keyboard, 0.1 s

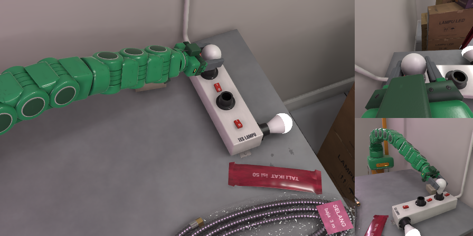R 144 1271 1028, 77 40 49, 54 -2 -84, 58. Camera 2169, 3 84 53, 100 -3 0

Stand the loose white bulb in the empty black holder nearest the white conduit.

> s1 e3 x5
